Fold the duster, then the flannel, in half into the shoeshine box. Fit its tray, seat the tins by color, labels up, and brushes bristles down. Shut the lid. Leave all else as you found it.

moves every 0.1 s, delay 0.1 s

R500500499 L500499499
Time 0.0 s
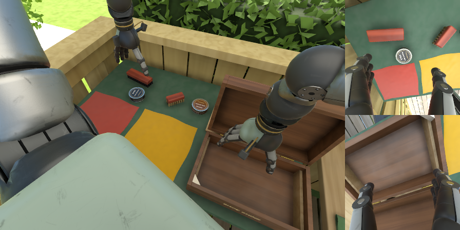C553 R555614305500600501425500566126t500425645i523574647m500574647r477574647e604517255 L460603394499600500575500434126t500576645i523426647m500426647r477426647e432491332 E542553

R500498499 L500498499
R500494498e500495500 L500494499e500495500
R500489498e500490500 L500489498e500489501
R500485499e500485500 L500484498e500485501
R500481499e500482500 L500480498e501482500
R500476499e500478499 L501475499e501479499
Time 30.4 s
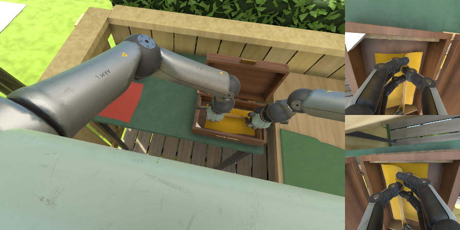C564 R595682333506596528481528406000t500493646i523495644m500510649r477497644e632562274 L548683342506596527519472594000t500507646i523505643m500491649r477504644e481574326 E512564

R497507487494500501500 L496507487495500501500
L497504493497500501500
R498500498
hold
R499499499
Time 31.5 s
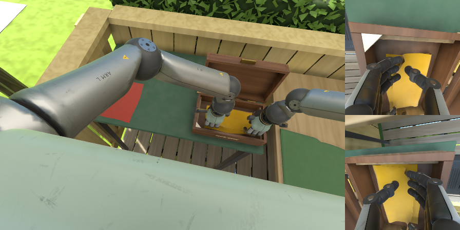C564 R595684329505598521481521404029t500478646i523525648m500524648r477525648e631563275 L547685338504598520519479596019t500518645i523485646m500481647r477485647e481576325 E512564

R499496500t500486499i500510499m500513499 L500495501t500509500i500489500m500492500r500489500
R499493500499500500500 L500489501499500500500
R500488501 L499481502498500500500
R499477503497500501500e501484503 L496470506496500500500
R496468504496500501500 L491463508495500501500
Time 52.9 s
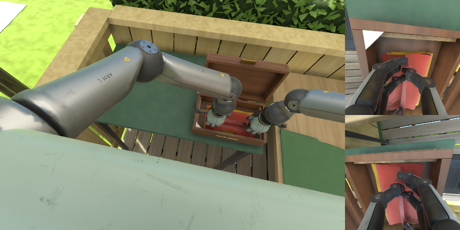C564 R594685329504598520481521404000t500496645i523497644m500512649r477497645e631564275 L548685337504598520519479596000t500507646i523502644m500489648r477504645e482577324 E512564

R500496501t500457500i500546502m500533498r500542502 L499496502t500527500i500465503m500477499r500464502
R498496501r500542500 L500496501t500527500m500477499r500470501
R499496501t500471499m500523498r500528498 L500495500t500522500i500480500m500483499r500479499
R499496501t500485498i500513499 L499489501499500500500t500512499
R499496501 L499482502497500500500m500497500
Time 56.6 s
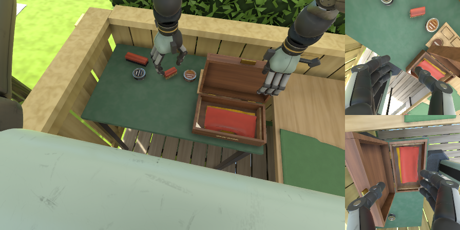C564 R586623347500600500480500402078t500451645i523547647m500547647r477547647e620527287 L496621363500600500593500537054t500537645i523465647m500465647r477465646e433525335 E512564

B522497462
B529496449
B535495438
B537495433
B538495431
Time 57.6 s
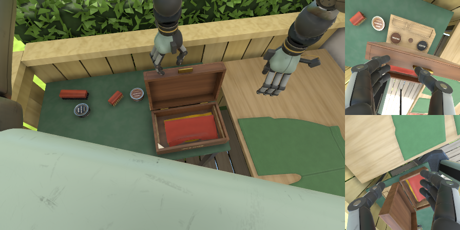C564 R586623347500600500480500402078t500451645i523547647m500547647r477547647e620527286 L496621363500600500593500537054t500537645i523465647m500465647r477465646e432524334 E512564

hold
hold
hold
hold
hold
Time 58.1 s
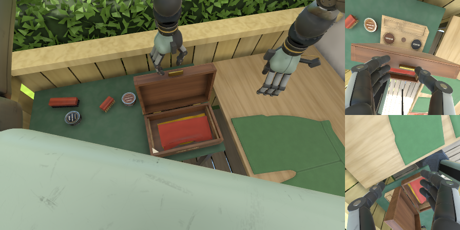C564 R586623347500600500480500402078t500451645i523547647m500547647r477547647e621527287 L497620363500600500593500537054t500537645i523465647m500465647r477465646e433524335 E512564

hold
hold
hold
L498500501500502500500
L498501506499505500500
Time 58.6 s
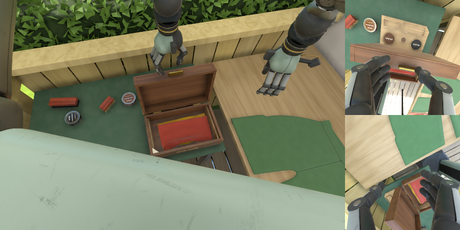C564 R586623347500600500480500402078t500451645i523547647m500547647r477547647e620527287 L496621363500600500593500537054t500537645i523465647m500465647r477465646e433525335 E512564

L498502513498510499500
L498503517498513499500
L497505520497515499500
L496507520497517499500
L497509519497517498500
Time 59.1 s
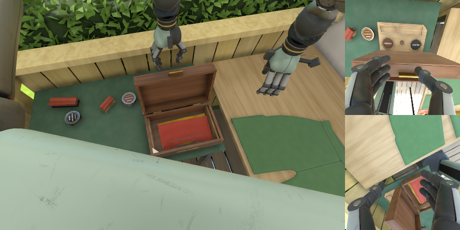C564 R586623347500600500480500402078t500451645i523547647m500547647r477547647e620527287 L495622370501600496598500518054t500537645i523465647m500465647r477465646e436525335 E512564

L497512518497517498500
L497517516497517498500
L498523514498517497500
L498532510498516497500
L498540505497516497500
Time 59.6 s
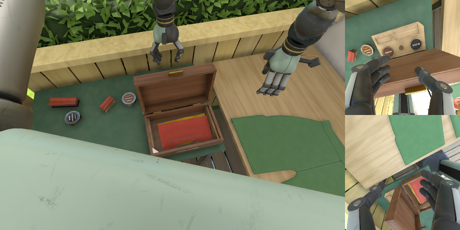C564 R586623347500600500480500402078t500451645i523547647m500547647r477547647e620527287 L494631380503599489599496486054t500537645i523465647m500465647r477465646e445530337 E512564

L500546501497515497500
L500549498498515497500
L500550494500514497500
L501549491500513497500
L501546490500511498500
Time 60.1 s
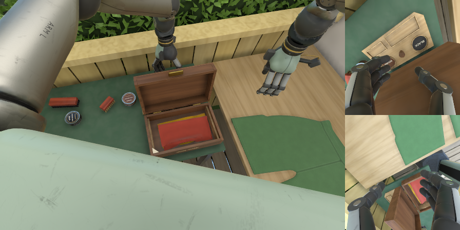C564 R586623347500600500480500402078t500451645i523547647m500547647r477547647e620527287 L494653381504599483592490461054t500537645i523465647m500465647r477465646e453546338 E512564

L502541489501510498500
L502530492501507498500
L501520494501505499500
L500509497
hold
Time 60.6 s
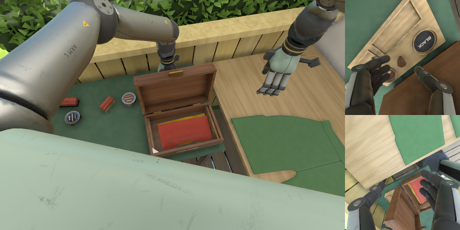C564 R586623347500600500480500402078t500451645i523547647m500547647r477547647e620527287 L495675377504598483582487445054t500537645i523465647m500465647r477465646e458559336 E512564

hold
hold
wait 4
L499503497t500497500i500504500m500504500r500503500
L499509496t500495500i500505500m500505500r500505500
L500517495i500505500m500505500
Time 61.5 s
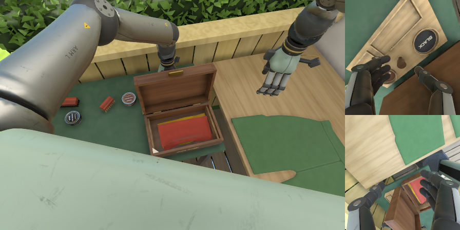C564 R586623347500600500480500402078t500451645i523547647m500547647r477547647e620527287 L495677376504598483582487444052t500536645i523466647m500466647r477466646e457560336 E512564

L500522495t500495500i500505500m500505500r500505500
L500519496t500498500i500501500m500501500r500501500
L499513498t500496500i500502500m500502500r500502500
L499506499t500499500i500502500
Lt500498500
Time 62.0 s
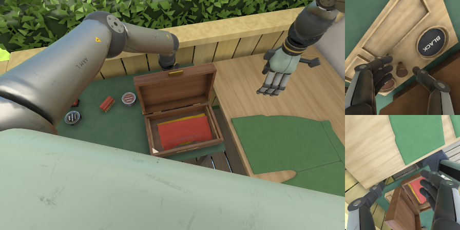C564 R586623347500600500480500402078t500451645i523547647m500547647r477547647e620527287 L495686375504598483582487444042t500531645i523471647m500471647r477470646e460567334 E512564

Lt500493498i500504499m500504499r500504499
Lt500499500i500501500m500501500r500500501
Lt500494499i500503500m500503500r500503500
Lt500499500
Lt500496501i500505500m500505500r500505500
Lt500497501i500505500m500505500r500505500
Lt500496501i500505500m500505500r500505500
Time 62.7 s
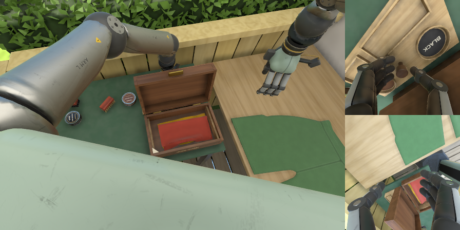C564 R586623347500600500480500402078t500451645i523547647m500547647r477547647e620527287 L495686375504598483582487444032t500525645i523476647m500476646r477475647e461567334 E512564

Lt500495500i500505500m500505500r500505500
Lt500495500i500505500m500505500r500505500
Lt500494500i500505500m500505500r500505500
Lt500497500i500505500m500499500r500505500
Lt500500499i500505500m500499500r500505500
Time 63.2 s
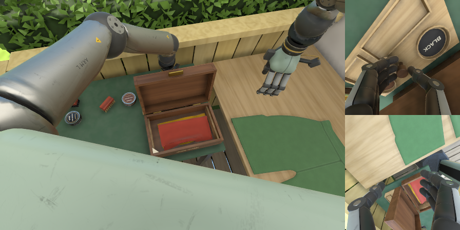C564 R586623347500600500480500402078t500451645i523547647m500547647r477547647e620527287 L495686375504598483582487444021t500520645i523483647m500481647r477482647e461567334 E512564

Lt500501499i500505500r500505500
Li500505500r500501500
Li500505500r500499500
Li500505500
Li500505500
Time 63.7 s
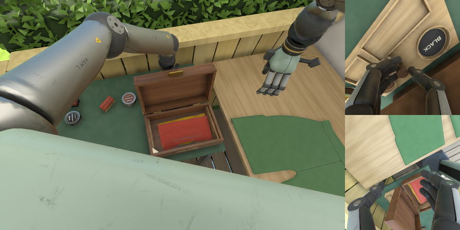C564 R586623347500600500480500402078t500451645i523547647m500547647r477547647e620527287 L495686375504598483582487444024t500521645i523490647m500480647r477484647e461567334 E512564

Lt500499499i500501499m500502499r500502499
Lt500488496i500505497m500508498r500508497
Lt500478491i500510495m500513496r500513495
Lt500473487i500513494m500516494r500516494
Li500510495
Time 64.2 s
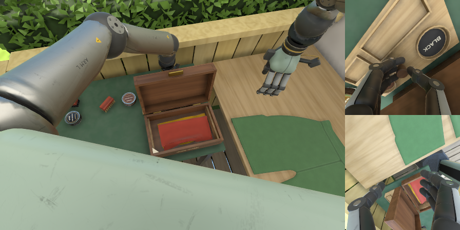C564 R586623347500600500480500402078t500451645i523547647m500547647r477547647e620527287 L495686375504598483582487444019t500518644i523499644m500481646r477486646e461568334 E512564

Lt500475487i500506497m500517494r500516494
Lt500476488m500518494r500517494
Li500501500
hold
L499494500501499499500
L499489502502498500500
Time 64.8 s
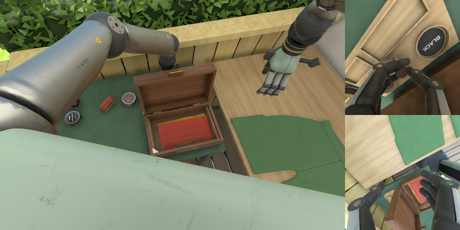C564 R586623347500600500480500402078t500451645i523547647m500547647r477547647e620527287 L495686375504599484582488444018t500516643i523506640m500481647r477485647e461567334 E512564

L497486510504498500500
L495484516504498500500m500519492r500518492
L493479522504499500500
L493474523504500500500
L495472516504501500500
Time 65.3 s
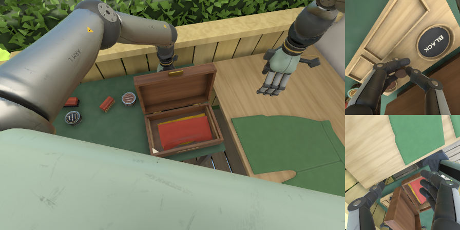C564 R586623347500600500480500402078t500451645i523547647m500547647r477547647e620527287 L493678383504599490584492446017t500515643i523506640m500480647r477485647e458562336 E512564

L497473507t500479489m500520492r500519492
L498479502501500500500
L499485501501500500500
hold
hold
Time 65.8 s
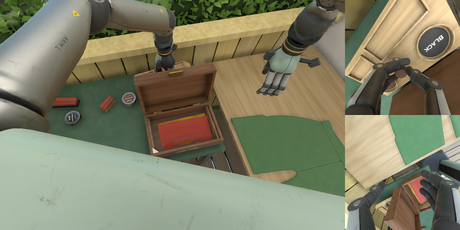C564 R586623347500600500480500402078t500451645i523547647m500547647r477547647e621527287 L492667387504600493583493445017t500515643i523506640m500480647r477485647e455553338 E512564

hold
L499498499
L498498498
L493498497
L486498496
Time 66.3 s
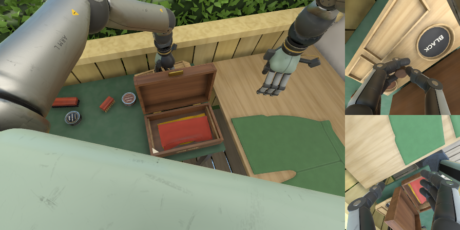C564 R586623347500600500480500402078t500451645i523547647m500547647r477547647e620527287 L492667387504600493583493445017t500515643i523506640m500480647r477485647e454553337 E512564

L476498494500500501500
L467498491500501501500e469498502
L457497489500501501500t500480490m500521492r500520491
L450497487500501502500
L447497486500501502500
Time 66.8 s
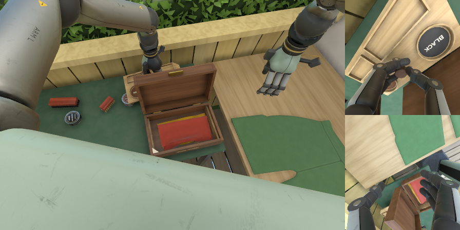C564 R586623347500600500480500402078t500451645i523547647m500547647r477547647e620527287 L477667383502600493583494444017t500515643i523506640m500480647r477485647e440550338 E512564

L447498486500501502500
L447497486500501502500e457497491
L448498486e457500488
L446498486500501502500
L447498486e463497485
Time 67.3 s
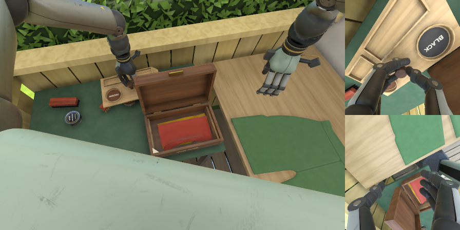C564 R586623347500600500480500402078t500451645i523547647m500547647r477547647e621527287 L449666376499600493582497443017t500515643i523506640m500480647r477485647e416546333 E512564

L448497486500500502500e462501483
L447497484500498502500
L450497481500491502500
Re499500501 L456498476500483501500e461506473
L466498474501475501500
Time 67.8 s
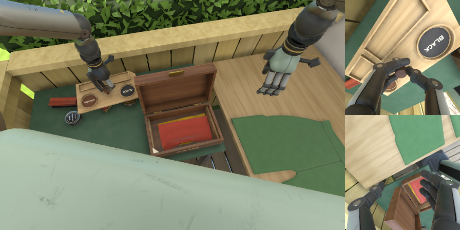C564 R586623347500600500480500402078t500451645i523547647m500547647r477547647e621527287 L419666366497600493587499450017t500515643i523506640m500480647r477485647e395545323 E512564

L478498474501470501500
L490498476501468500500e476509477
L497498477501468500500e479510478
L502498478500468500500t500481491m500521491
L505498479500468500500
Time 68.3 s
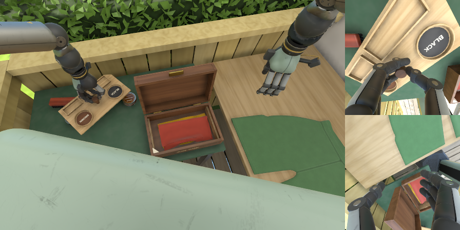C564 R586623347500600500480500402078t500451645i523547647m500547647r477547647e621526287 L410665353501600494600500504017t500515643i523506640m500480647r477485647e379550308 E512564

L506498479500468500500
L505499479500468499500
L505499479500468499500
L505498478499468500500
L505498478499468500500
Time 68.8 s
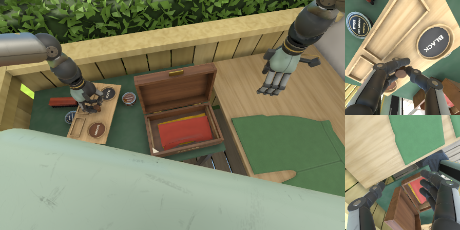C564 R586623347500600500480500402078t500451645i523547647m500547647r477547647e621527287 L413665342505600495580499561017t500515643i523506640m500480647r477485647e372552299 E512564

L504499477499468500500
L503499477500467500500
L503499476500467500500
L503498476500467500500
L502498476499468500500
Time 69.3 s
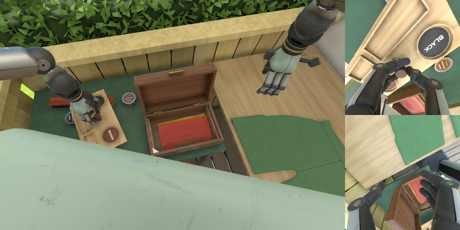C564 R586623347500600500480500402078t500451645i523547647m500547647r477547647e621527287 L415665330507600498530499595017t500515643i523506640m500480647r477485647e367553290 E512564

L502499475499468500500
L502499474500468500500
L503499475501468500500r500521490
L505499475500468500500
L510499477500468499500
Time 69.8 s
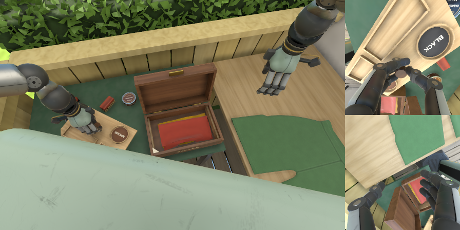C564 R586623348500600500480500402078t500451645i523547647m500547647r477547647e621527288 L417665317506600503471499596017t500515643i523506640m500480647r477485647e362552280 E512564

L516499479500468499500
L527499481500468499500
L539499486501471498500e513505532
L549499494500480498500
L553498504500489499500
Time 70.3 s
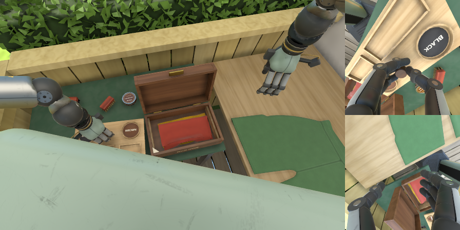C564 R586623348500600500480500402078t500451645i523547647m500547647r477547647e621527288 L431666309505600508425499566017t500515643i523506640m500480647r477485647e364554284 E512564

L555500508499495500500
L555499510
L553499510500499499500
L553499510e555507543
L554499511t500481492m500521491e559505539
